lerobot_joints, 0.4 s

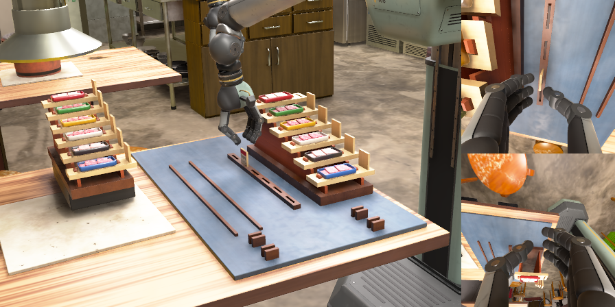R joints 129 71 -128 107 -81 25 -69, 449 -388 232, -6 25 -97, -97 -23 0, 15, tips 0 -17 145, 23 15 146, 0 15 146, -23 15 147. L joints 99 -8 -126 60 -64 34 -20, 567 -32 99, -16 0 -99, 99 0 -16, 15, tips 0 17 145, 23 -16 147, 0 -15 146, -23 -16 147. Torso joints 691. Base. Camera 1160 1335 616, -35 -87 -35, -92 39 -5
{"right_j1.pos": 129.2, "right_j2.pos": 70.9, "right_j3.pos": -127.8, "right_j4.pos": 106.7, "right_j5.pos": -80.7, "right_j6.pos": 25.3, "right_j7.pos": -69.3, "right_grip.pos": 12, "right_thumb_x.pos": 0.0, "right_thumb_y.pos": -17.0, "right_thumb_z.pos": 144.9, "right_index_x.pos": 23.0, "right_index_y.pos": 15.2, "right_index_z.pos": 146.4, "right_middle_x.pos": 0.0, "right_middle_y.pos": 15.4, "right_middle_z.pos": 146.3, "right_ring_x.pos": -23.0, "right_ring_y.pos": 15.4, "right_ring_z.pos": 146.7, "left_j1.pos": 98.9, "left_j2.pos": -8.1, "left_j3.pos": -125.8, "left_j4.pos": 59.7, "left_j5.pos": -64.0, "left_j6.pos": 34.0, "left_j7.pos": -19.8, "left_grip.pos": 12, "left_thumb_x.pos": 0.0, "left_thumb_y.pos": 17.3, "left_thumb_z.pos": 144.8, "left_index_x.pos": 23.0, "left_index_y.pos": -15.6, "left_index_z.pos": 146.7, "left_middle_x.pos": 0.0, "left_middle_y.pos": -15.4, "left_middle_z.pos": 146.5, "left_ring_x.pos": -23.0, "left_ring_y.pos": -15.5, "left_ring_z.pos": 146.6, "t1.pos": 691.0, "forward.pos": 0.0, "left.pos": 0.0, "turn_left.pos": 0.0}

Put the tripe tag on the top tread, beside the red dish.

{"right_j1.pos": 129.2, "right_j2.pos": 70.9, "right_j3.pos": -127.8, "right_j4.pos": 106.7, "right_j5.pos": -80.7, "right_j6.pos": 25.3, "right_j7.pos": -69.3, "right_grip.pos": 12, "right_thumb_x.pos": 0.0, "right_thumb_y.pos": -17.1, "right_thumb_z.pos": 145.2, "right_index_x.pos": 23.0, "right_index_y.pos": 15.4, "right_index_z.pos": 145.9, "right_middle_x.pos": 0.0, "right_middle_y.pos": 15.6, "right_middle_z.pos": 145.9, "right_ring_x.pos": -23.0, "right_ring_y.pos": 15.3, "right_ring_z.pos": 146.7, "left_j1.pos": 96.4, "left_j2.pos": -8.8, "left_j3.pos": -126.9, "left_j4.pos": 58.0, "left_j5.pos": -62.7, "left_j6.pos": 33.0, "left_j7.pos": -20.1, "left_grip.pos": 12, "left_thumb_x.pos": 0.0, "left_thumb_y.pos": 16.5, "left_thumb_z.pos": 144.7, "left_index_x.pos": 23.0, "left_index_y.pos": -15.6, "left_index_z.pos": 146.8, "left_middle_x.pos": 0.0, "left_middle_y.pos": -15.5, "left_middle_z.pos": 146.4, "left_ring_x.pos": -23.0, "left_ring_y.pos": -15.6, "left_ring_z.pos": 146.7, "t1.pos": 691.0, "forward.pos": 0.0, "left.pos": 0.0, "turn_left.pos": 0.0}
